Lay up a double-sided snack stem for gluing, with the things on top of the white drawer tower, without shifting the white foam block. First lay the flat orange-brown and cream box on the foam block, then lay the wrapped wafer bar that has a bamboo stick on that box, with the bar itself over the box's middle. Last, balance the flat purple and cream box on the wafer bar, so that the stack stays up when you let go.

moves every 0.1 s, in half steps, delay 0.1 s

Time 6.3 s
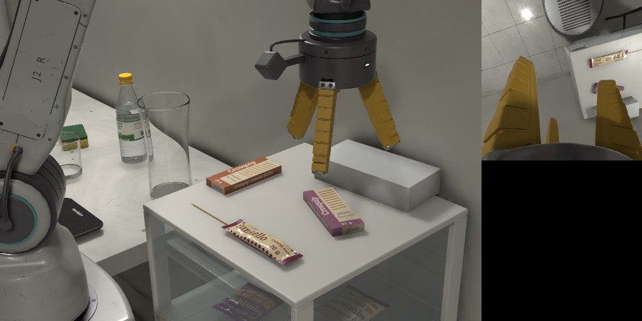C525 R524591450500600500437500577101e459519445

hold
R498502508
R495508520
R488514539
R481522561
R474530583
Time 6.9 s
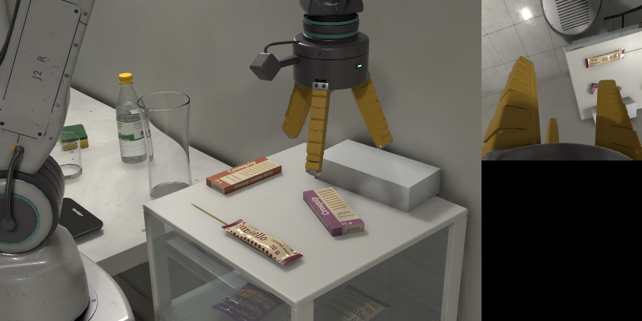C525 R522593456500600500437500577101e458519446

R469536601500500500489
R467540611
R465542614
R465542614
R465540614
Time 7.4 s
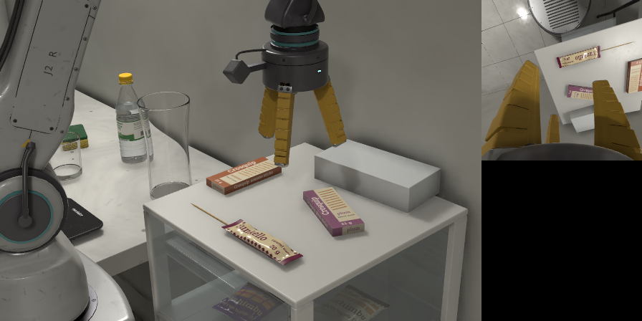C525 R513604484500600500437500577090e457519455

R465540612
R465542612
R465542614
R467542615
R467542613
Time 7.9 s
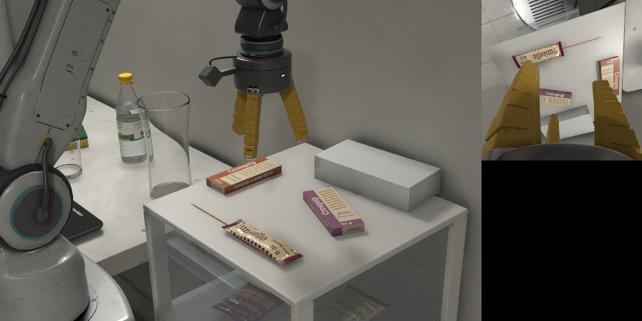C525 R502615515500600500437500577090e459525471

R467542613
R469538603
R474534585
R481526561
R488520543
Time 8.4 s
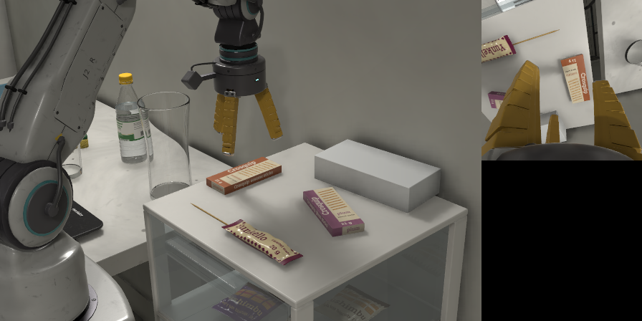C525 R493625541500600499437500577090e460536489

R495512528
R497508516
R500504508
hold
hold
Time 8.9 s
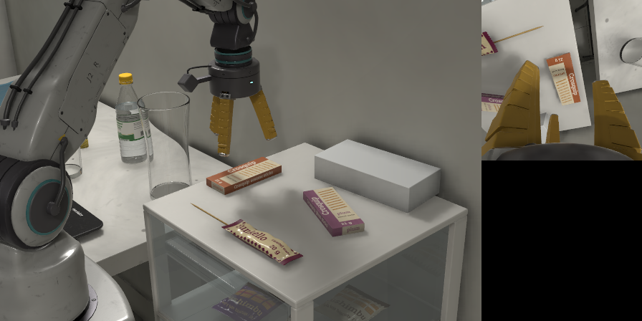C525 R492628547500600500437500577090e460540494

hold
hold
hold
R502498496
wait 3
R506508498
R512522501
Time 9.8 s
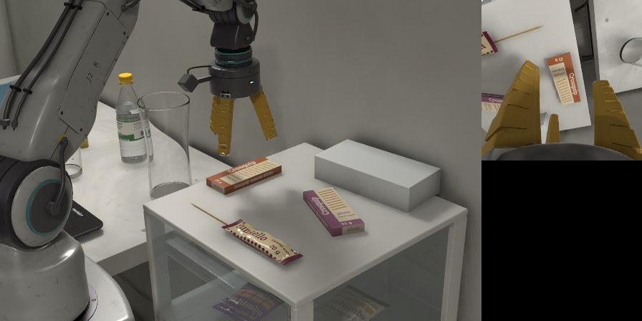C525 R492627547500600500437500577090e460540494

R518542501
R520556503
R516556501
R510548500
R504538498
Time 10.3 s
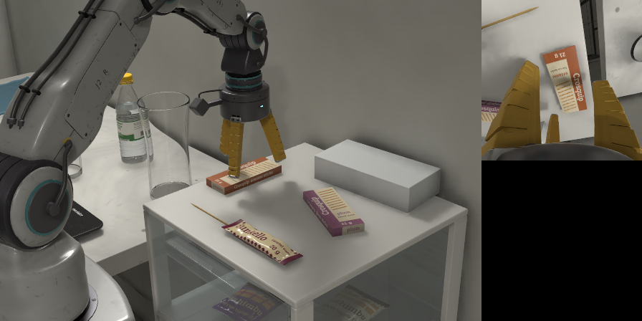C525 R496640547500600500437500577090e464546498

R500528498500500500479
R500518498
R500510498
hold
hold
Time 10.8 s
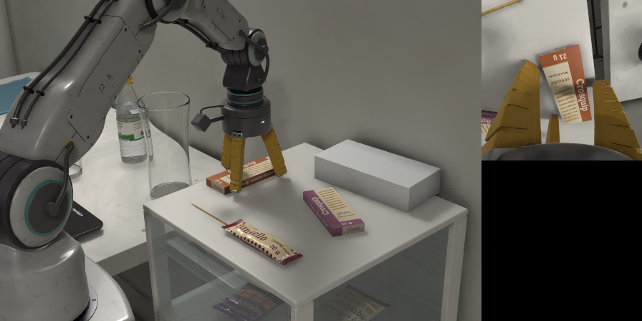C525 R496646547500600500437500577089e466549500

hold
hold
hold
hold
R500494498
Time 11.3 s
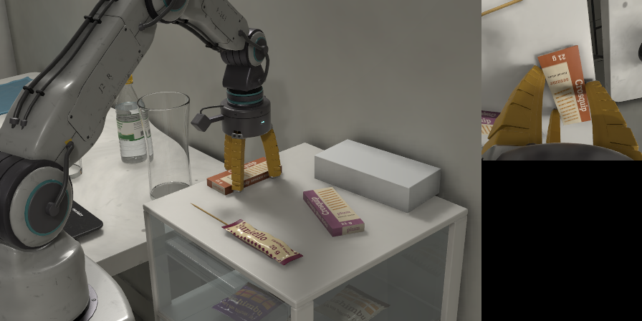C525 R496646547500600500437500577073e466549500

R500486498
R502474498
R504464498
R508456496
R514452495
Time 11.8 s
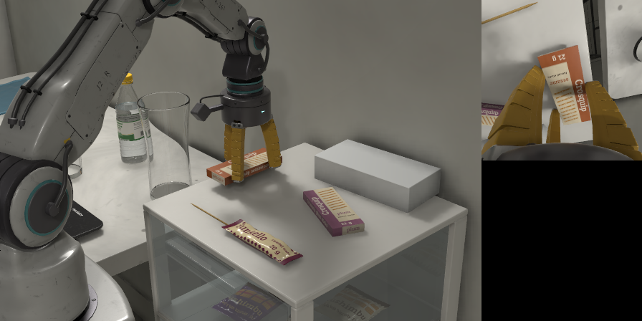C525 R496640547500600500437500577073e465547499

R514462495
R512476497
hold
R504496498
hold
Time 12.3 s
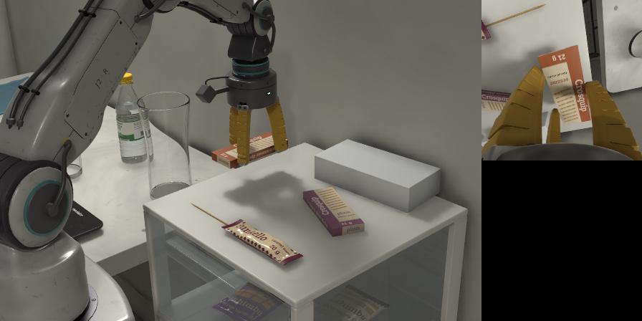C525 R499633547500600500437500577073e465545496

hold
R508490496502506500500
R516480495502516500500
R537476490502532498500
R555480487504550498500
R575486483504566498500
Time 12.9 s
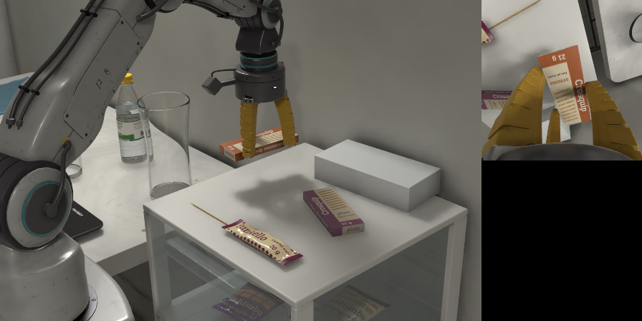C525 R504629546501600501451500587073e467544495

R585490482506576498500
R589496480506580498500
R589498480506580498500
R589500480508580498500
R589500480508580498500
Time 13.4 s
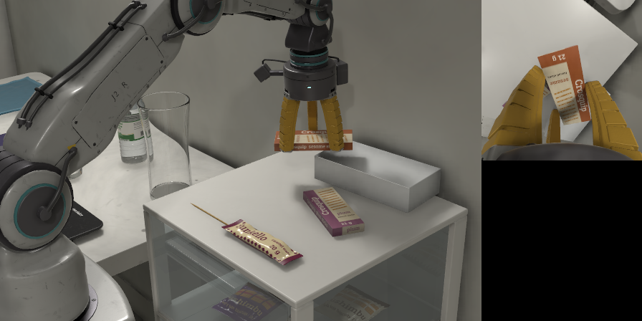C525 R527627541504600504520495598073e478552493

R587502480508574498500
R581506482508566498500
R565512485506544498500
R547518490504522498500
R528520493502508498500
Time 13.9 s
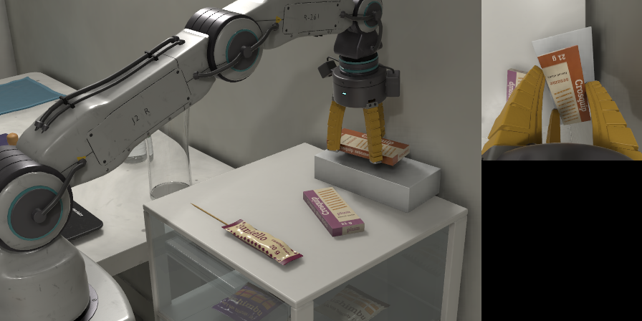C525 R547629537508599506568490572073e490568492

R514520497
R504516498500500500500
R500510498500500500517
R500504498
hold
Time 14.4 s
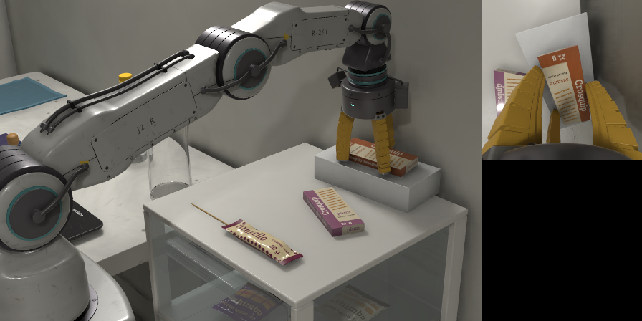C525 R550633537509599507570489571073e492574492

hold
hold
hold
hold
hold
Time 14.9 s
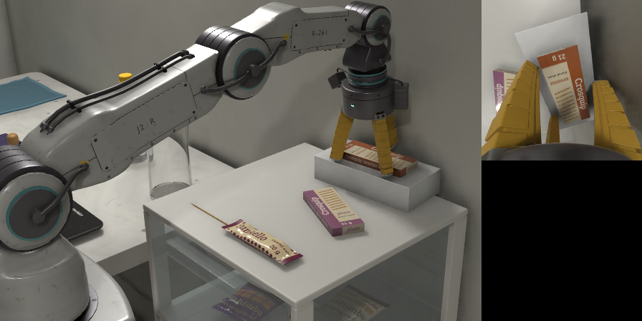C525 R550634537509599507570489571090e492574492

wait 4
R498500500
hold
hold
hold
R500486498
R498474496
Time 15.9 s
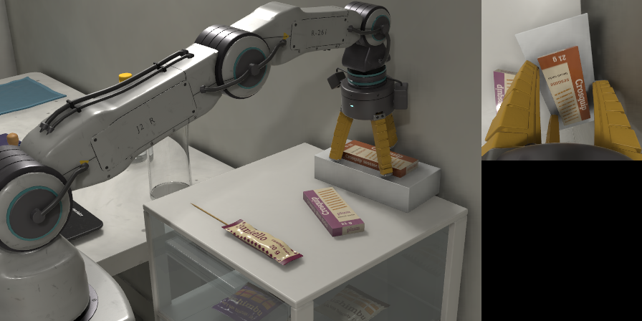C525 R550634537508599507570489571090e492574492

R485470485
R469472473498502502500
R458472464498504504500
R448482458498504504500
R440488451498504504500
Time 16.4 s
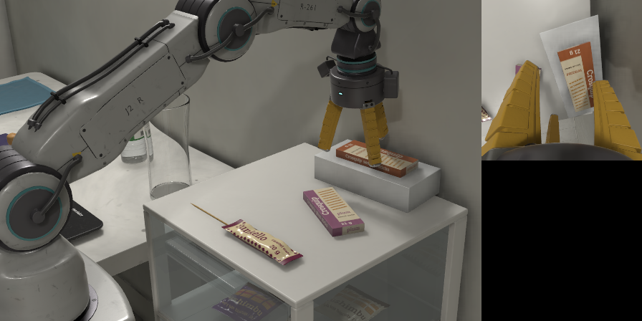C525 R543627532507600506571491570090e488559488

R435492445498504504488
R423496434498504504500
R411498426496504506500
R406500422496506508500
R404502421496506508500
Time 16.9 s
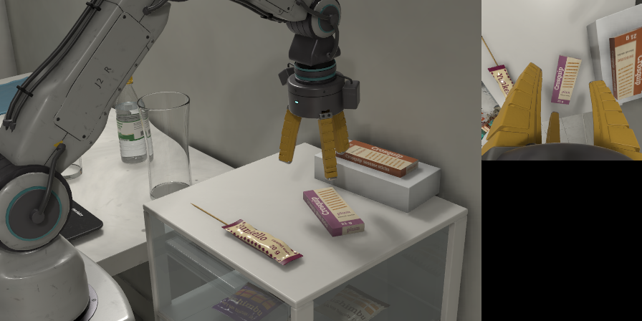C525 R523625515504600503574494567079e475537478

R404510421496506506500
R411518426496504506500
R429530441496504506500
R448536458
R467536472
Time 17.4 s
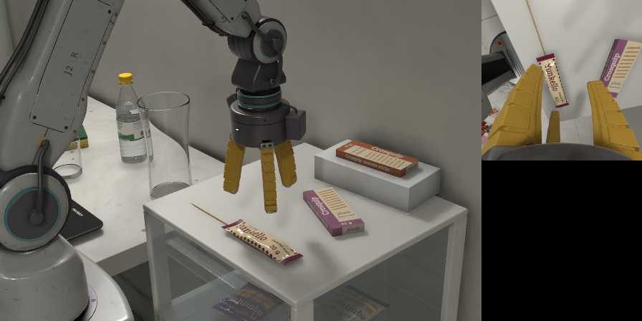C525 R501630497501600501577499563079e462524467

R481528481
R490520490
R494512494
hold
hold
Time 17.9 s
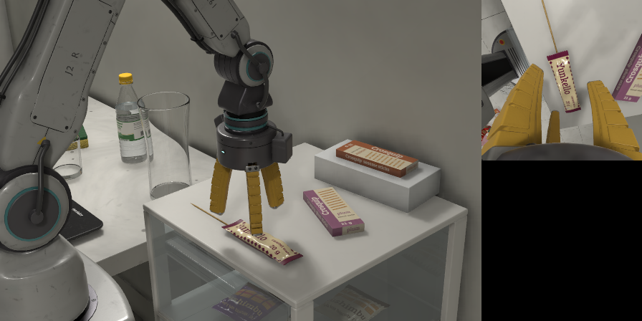C525 R497636493500600500577500563079e462524467

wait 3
R502502500
hold
hold
R502500498
R506504492
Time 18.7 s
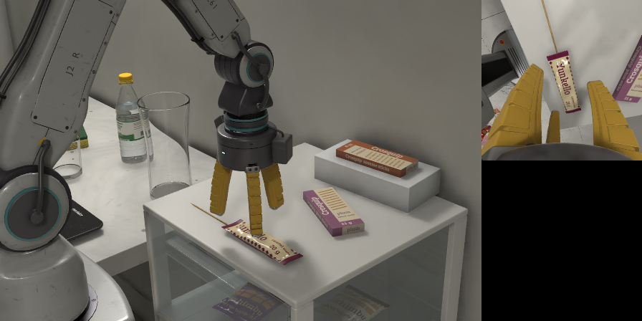C525 R497636493500600500577500563079e462525467

R511512486500498500500
R511526486
R508538492
R504538496
R502528498500500500472
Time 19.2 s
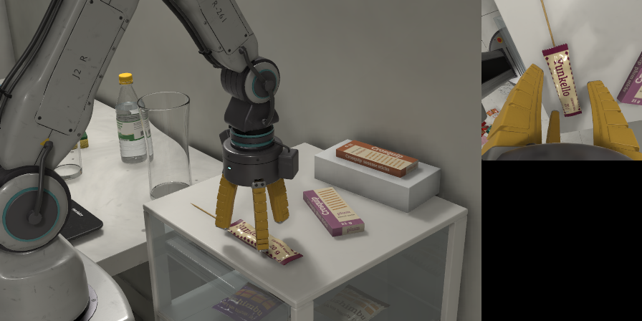C525 R499642491500600500577500564079e466527468

R500518498
R502512500
hold
hold
hold
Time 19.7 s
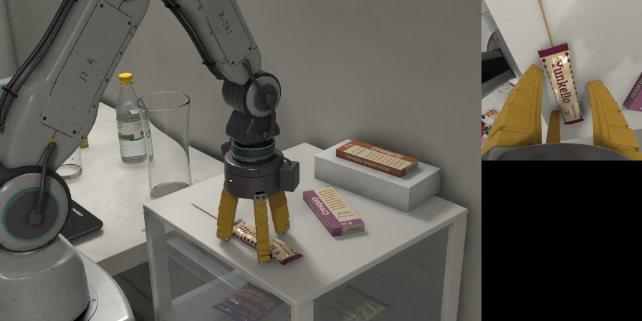C525 R499646491500600500577500564079e469529470

hold
hold
hold
hold
hold
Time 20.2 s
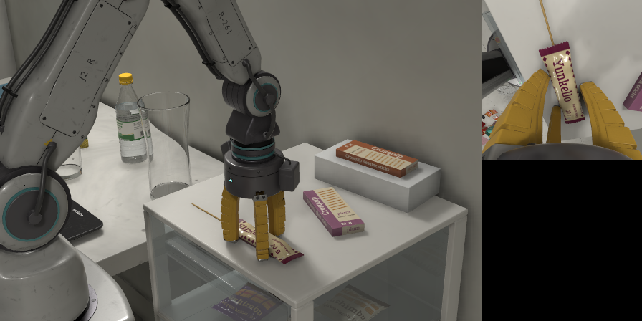C525 R499646491500600500577500564056e469529470

hold
hold
R500496498500500500496
R500488498
R500476500
R502464500
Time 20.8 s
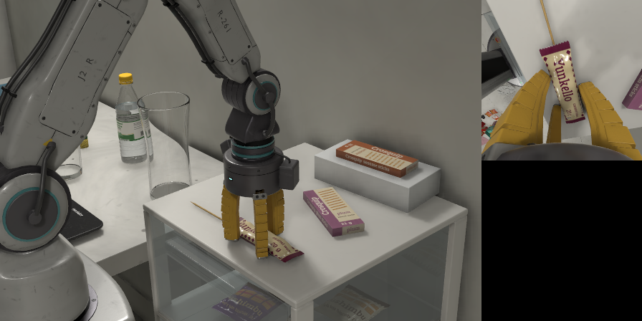C525 R499644491500600500577500564055e468529469

R506456504
R512454509
R512464509
R510476506
R506488504
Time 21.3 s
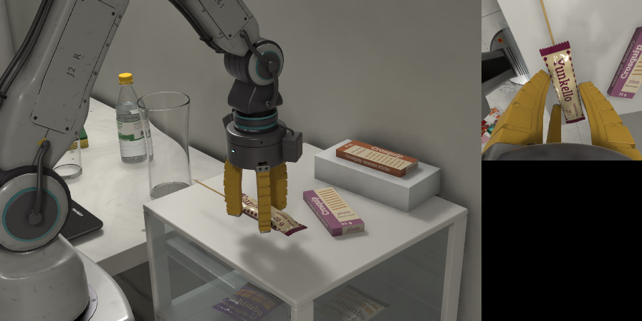C525 R501634492500600500577500564055e463525466

hold
hold
hold
R504490502
R510476506
R529466523502498498500
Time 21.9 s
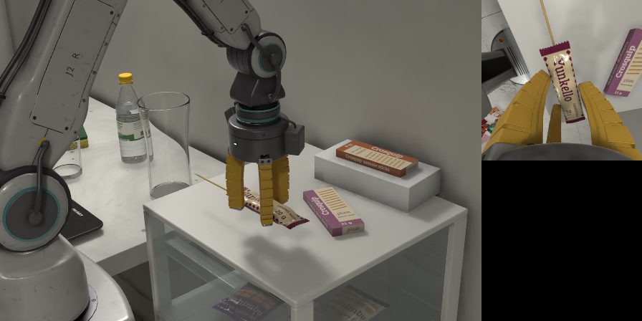C525 R501632493500600500577500564055e463524466

R552464542502496496500
R575472564502494496500
R590482578504494496500
R596490585504494494500
R598496583506494492500
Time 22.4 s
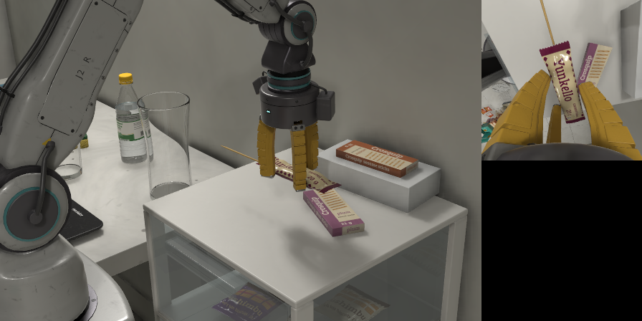C525 R516624506502600502574497567055e469530471

R592498578506494492500
R587500574504494492500
R575502564504496494500
R562504551504496494500
R554502545
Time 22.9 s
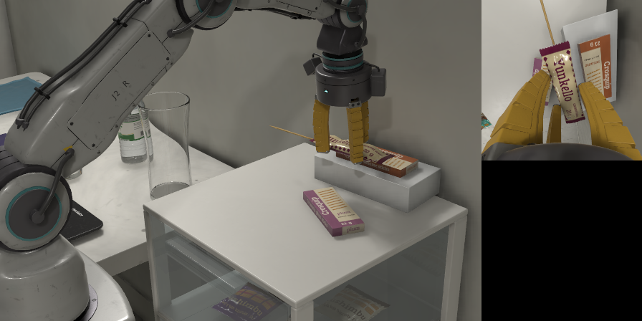C525 R539624527507600505571492570055e483549484

R546506538502498496500
R537516530
R525520519
R514520511502500498500
R506516504
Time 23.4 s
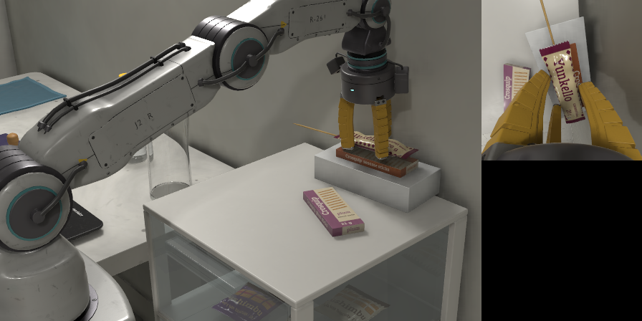C525 R550627536509599507569489571055e492572491

R502510500
R500508498500500500518
hold
hold
hold
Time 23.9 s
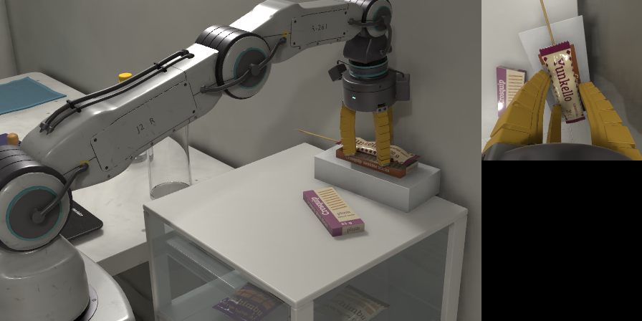C525 R550630537509599507569488571055e492574492

hold
hold
hold
hold
hold
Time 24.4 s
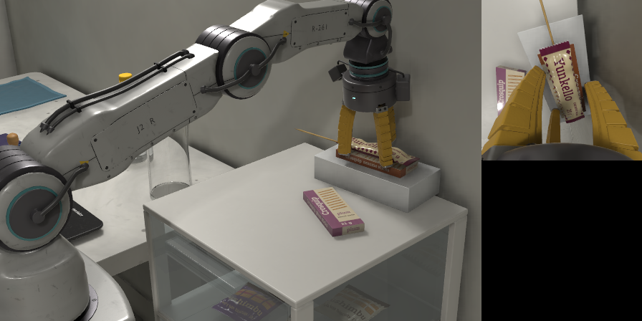C525 R551630537509599507569488571072e492574492

hold
hold
hold
R498498498
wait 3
R500486498502500498500
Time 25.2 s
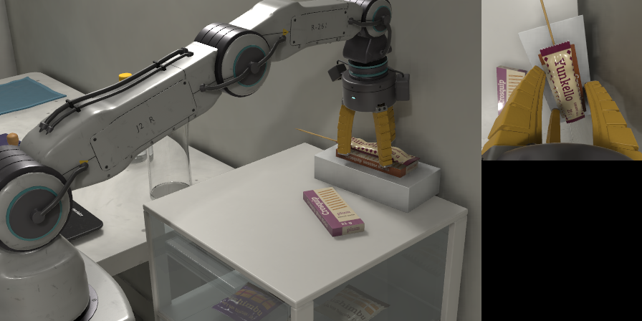C525 R550630537509599507569488571072e492573491

R496470494502502498500
R479458479500518504500
R458458462497538512500
R444476451495546514500
R440498445495548512500
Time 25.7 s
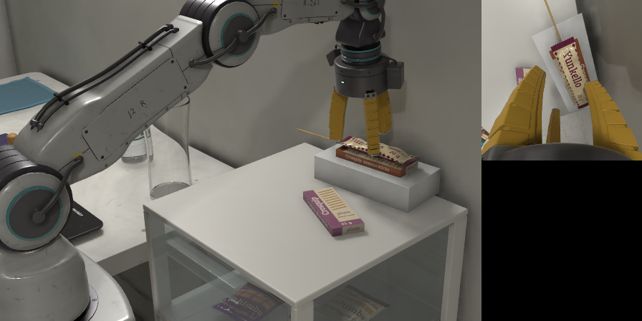C525 R544622532507600505581492558072e489562489

R438514445496548510518
R444532449496538508500
R450552456496524506500
R465554468498512504500
R479540481
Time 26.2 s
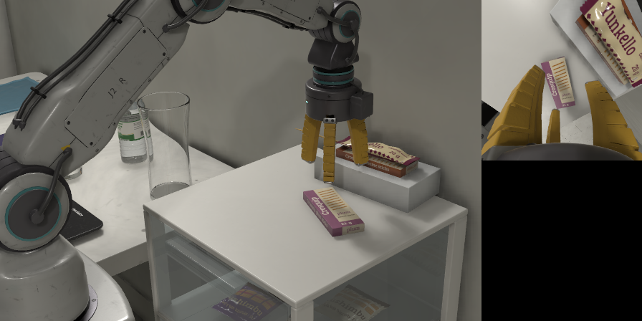C525 R530630519501600500596499528077e481545482

R488526489
R492516492
R496508496
hold
hold
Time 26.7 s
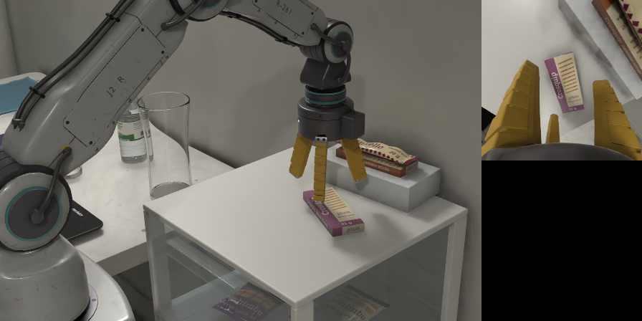C525 R528635517500600500596500528091e480544481

hold
R501504488
R501510478
R501524478
R501538484
R500540492
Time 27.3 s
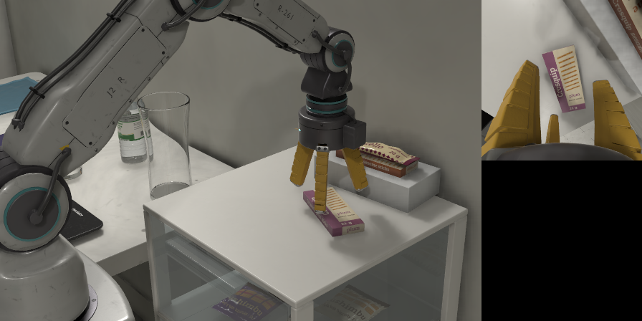C525 R528639513500600500596500528091e481544480

R502530498500500500478
R500518500
R500512498
hold
hold
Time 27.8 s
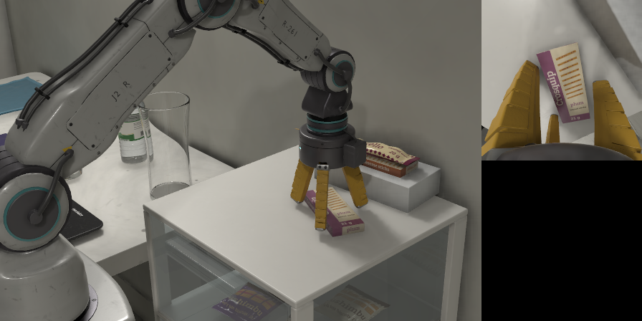C525 R528646513500600500596500528088e483547481

hold
hold
hold
R500500500
hold
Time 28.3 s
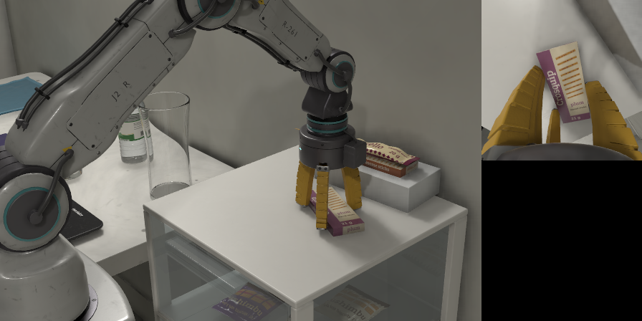C525 R528646513500600500596500528073e483547481

hold
hold
R500494498
R500488498
R500476498
R500466500
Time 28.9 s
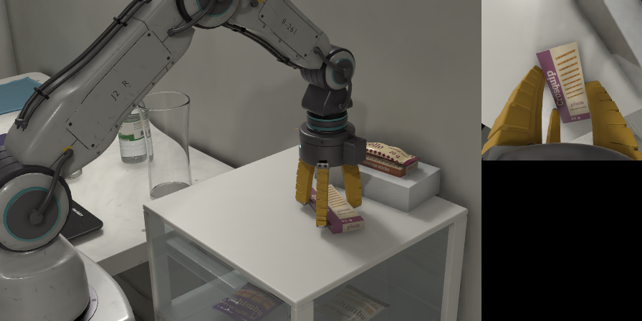C525 R528644513500600500596500528073e483546481

R500456500
R500452500
R500460498
R500474498
hold
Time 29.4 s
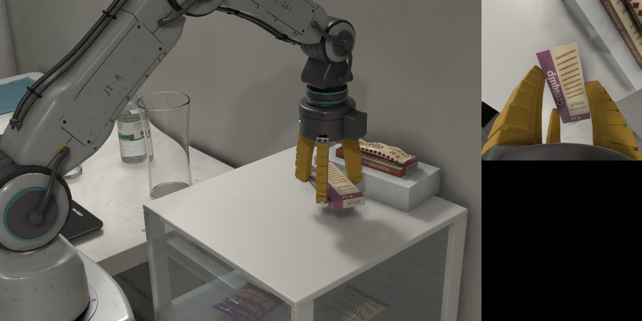C525 R528633513500600500596500528073e480542479

hold
hold
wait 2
R502500500
hold
hold
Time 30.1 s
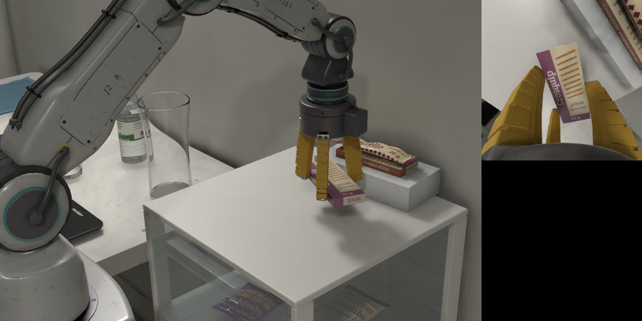C525 R528633513500600500596500528073e480542478

hold
R500488498
R502472502500498500500
R513450513502490498500
R527438525502480496500
R550450548504464492500
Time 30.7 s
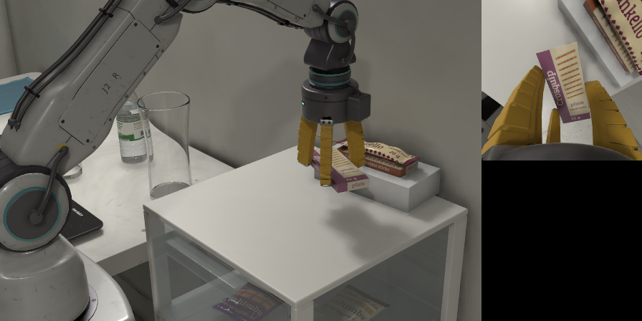C525 R530625515501600501595498532073e479541478

R569472567505450488500
R571490567505450488500
R561500559505458488500
R552508550504468490500
R538516538502480494500
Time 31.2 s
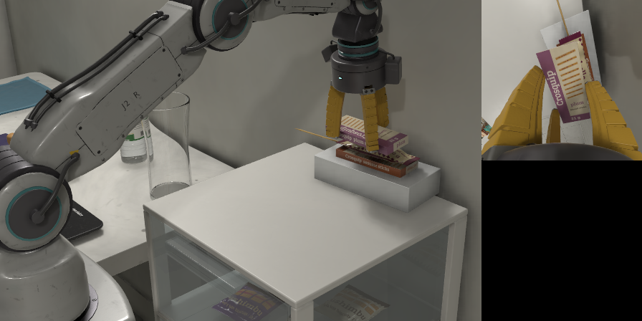C525 R546620531509599506574489566073e487555486

R525520523502492496500
R515520513
R508516506
R502512502500500500500
R500508498500500500517
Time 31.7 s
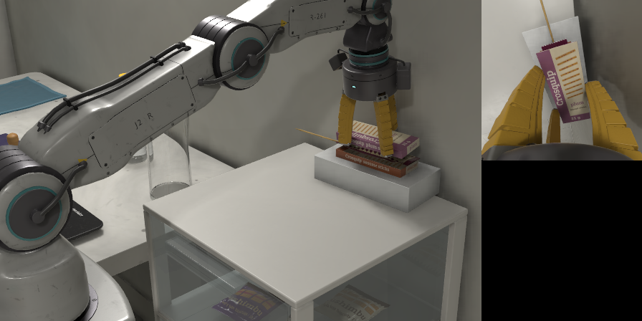C525 R551625536510599508570487570073e492570491

hold
hold
hold
hold
hold
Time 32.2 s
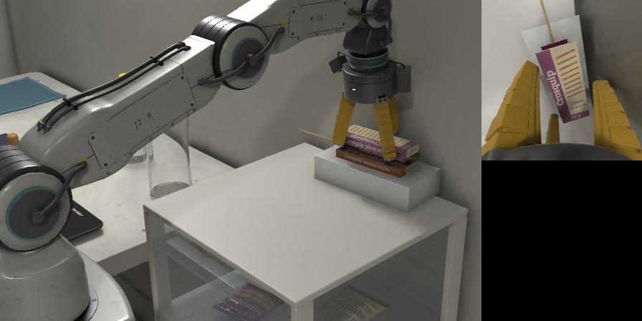C525 R551626536510599508570487570090e492570491

hold
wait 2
R500488500500500500511
R500474500502500498500
R500454498504500496500
R494434494504500496500
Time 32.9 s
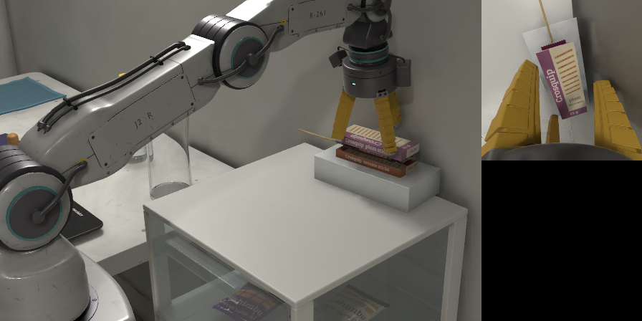C525 R551622536511599508570486570094e492570490

R475418479498500502500
R454412464494500510500
R444432457489500516500
R446456457487500517500
R459478468489500514500
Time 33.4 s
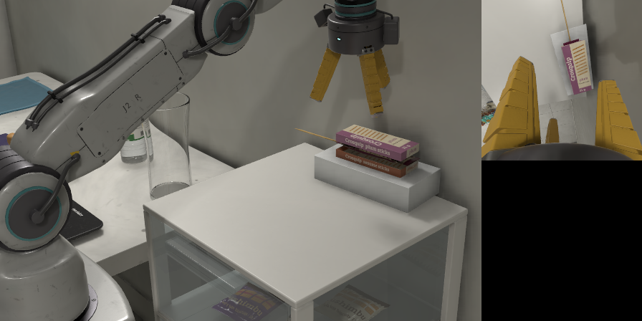C525 R541603529505600504570494571101e487557487

R475486479
R489494487498500504500
R496498494
hold
hold
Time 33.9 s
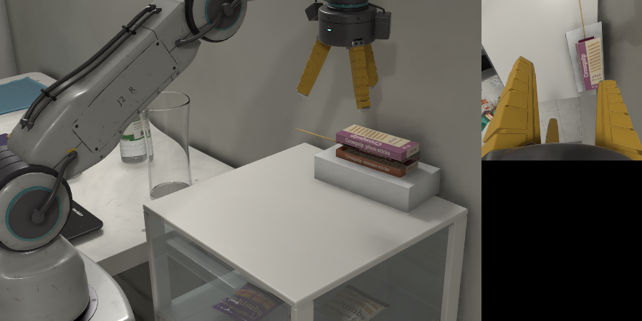C525 R536601525500600500570500571101e485552485

hold
hold
hold
hold
hold
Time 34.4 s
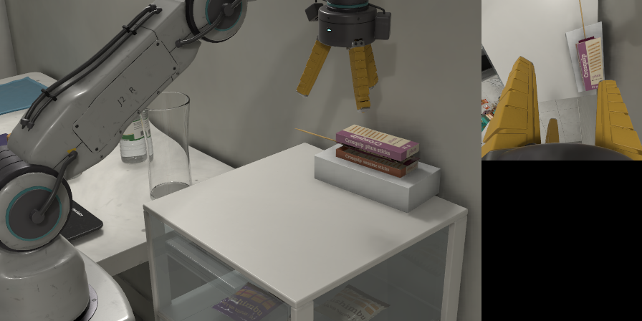C525 R536601525500600500570500571101e485552485

hold
hold
hold
hold
hold
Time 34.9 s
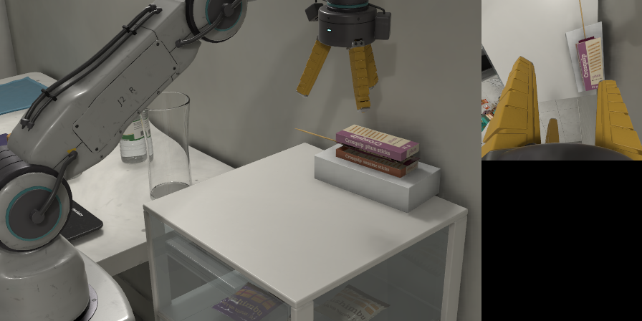C525 R536601525500600500570500571101e485552485

done
